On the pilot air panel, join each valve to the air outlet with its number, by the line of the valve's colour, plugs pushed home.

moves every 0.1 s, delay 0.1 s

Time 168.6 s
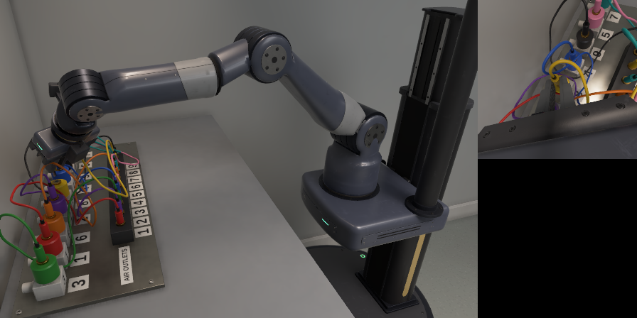C528 R403594422446577534553499585011e509540441

hold
R501500501
hold
hold
hold
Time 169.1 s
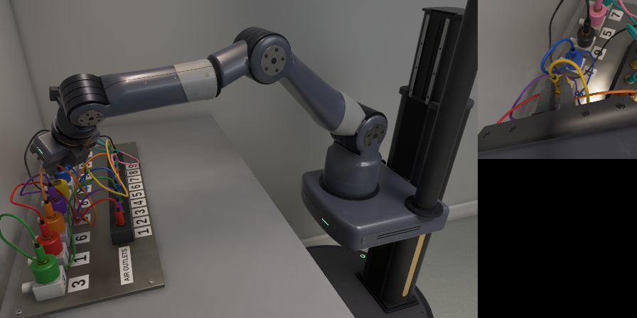C528 R403596422446577534552499585011e509541441

R501499502
hold
hold
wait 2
R502501500
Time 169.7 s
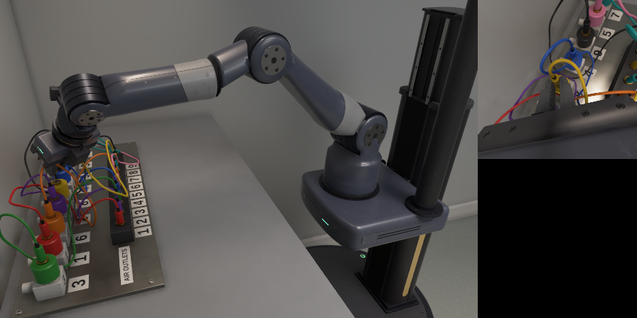C528 R403596422446577534553499585011e509540441

R502503500500500501500
R501504500
R501505501
R501509501
